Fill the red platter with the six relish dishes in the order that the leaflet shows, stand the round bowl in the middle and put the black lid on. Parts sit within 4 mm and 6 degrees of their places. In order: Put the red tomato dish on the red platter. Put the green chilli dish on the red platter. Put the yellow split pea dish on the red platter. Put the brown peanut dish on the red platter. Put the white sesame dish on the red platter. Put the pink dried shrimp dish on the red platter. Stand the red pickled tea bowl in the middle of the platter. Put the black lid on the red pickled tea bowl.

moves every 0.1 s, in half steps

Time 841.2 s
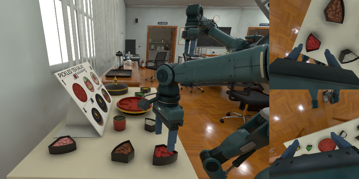C517 R575511453499600501488501401110e621469509 L526574346500600500474500596076e576502294

L500546491502502499500
L501550493
L501538497500500500460
L501522502500500500460
L500512500500500500460
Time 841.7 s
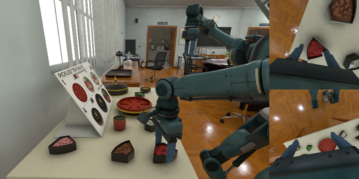C517 R575511453499600501488501401110e621469509 L526584345500600500474500597067e575506294

L499506498500500500460
L501502497500500500460
L501504497500500500490
L501504497498500501490
L501504497498500501490
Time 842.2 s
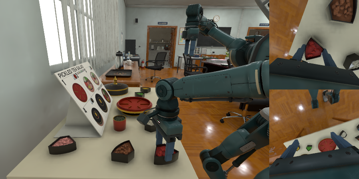C517 R575511453499600501488501401110e621469509 L526584345500600500474500597057e575507294

hold
hold
L502484499
L506464504
L522446525500502500500e502470499
L543444546500506500500e500464504
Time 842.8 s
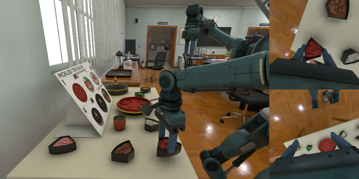C517 R574511453499600501488501401110e621469509 L529577348500600500475500597057e576503294

L560454565500510500500
L568468572501512497500
L572474575501514497500
L571478573500514500500
L565480569500510500500
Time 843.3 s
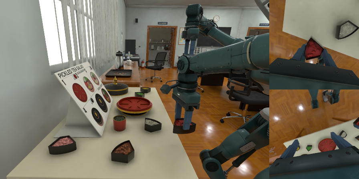C517 R575511453499600501488501401110e621470509 L547569367499600500487500599057e574498298

L557480562502508499500
L543484546501506497500
L530486532
L516492517500502500500
hold
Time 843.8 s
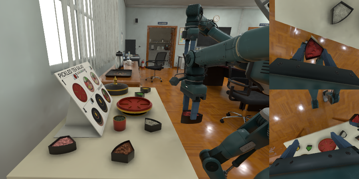C517 R575511453499600501488501401110e621470509 L556565376500600500490500600057e571496305

hold
hold
hold
hold
B506497499
B516492496
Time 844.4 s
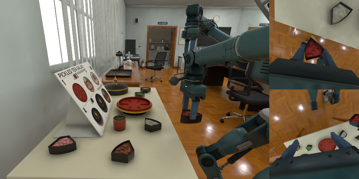C517 R574511454499600501488501401110e621470510 L555565377500600501491499600057e570496305

B529486493
B539481491
B548477490
B554474488
B558472487
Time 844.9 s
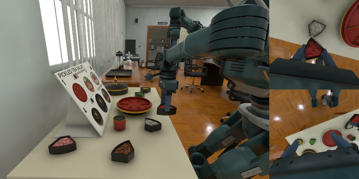C517 R554511471499600501485501401110e605470524 L532565395500600500494500600057e548496321

B558472487
B558472487
B553474488
B545478490
B537482492
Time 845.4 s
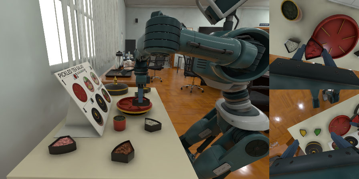C517 R531512493500600501480501402110e584470543 L506565418500600500499500600057e518496343

B527487494
B515493496
hold
hold
hold
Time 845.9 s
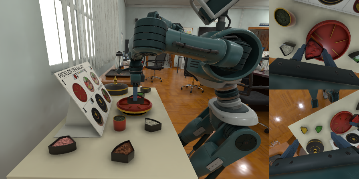C517 R528511496499600501479501402110e579470549 L502565422500600500499500600057e510496349

hold
hold
hold
L493502503
L486506508
L490510507
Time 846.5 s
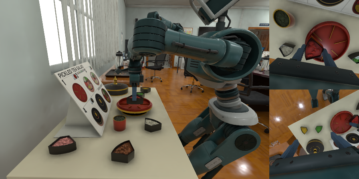C517 R527511497500600501479501402110e579470549 L500566423500600500499500600057e510496350

L497514503
L500528500
L502540499
L500538500
L500526500
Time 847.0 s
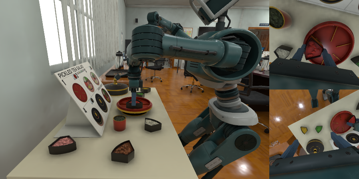C517 R527511497500600501479501402110e579470549 L500573423500600500499500600057e509500352

L500516500
L500510500
hold
hold
L500500500
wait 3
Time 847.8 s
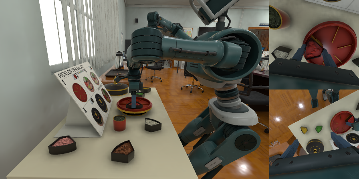C517 R527511497500600501479501402110e579470549 L500576423500600500499500600057e509501352

L500500500500500500510
L500500500500500500507
hold
hold
R497508499500502500466 L500492500500500500512
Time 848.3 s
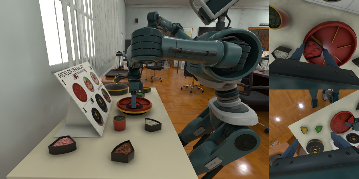C517 R527512497499600501479501402110e579470549 L500576423500600500499500600064e509501352

R494526496500506500500 L499472498
R489550494500512500500 L501452484500494500500
R481574493500518500500 L506444451500478500500
R473592490500528500500e473520499 L506448418500458500500
R470602487500536500500e466518494 L508464393499438498500
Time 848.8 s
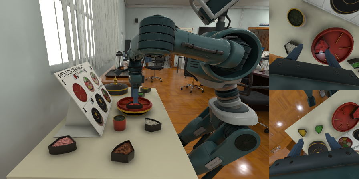C517 R523529495500600501463501407076e575473549 L501564411500600501478499598076e514496341

R470606487500540500500e463522491 L510478379499422498500
R470606487498542501500e460526490 L511486376499414498500
R470606487498542501500e457528487 L512490378500410500500
R471606489500542500500 L511490376497410499500
R473604490500538500500 L510492379497416499500
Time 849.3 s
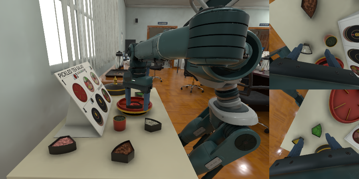C517 R515557492501600501431501427076e563480545 L504560378500600500415500553076e535498314

R476594491498530501500 L508490393499432498500
R481580493498524501500 L508490408500450500500
R489560496500516500500 L506490431498468501500
R494540496501508502500e485512491 L503492454497480499500
R497520499e493502494 L501496478
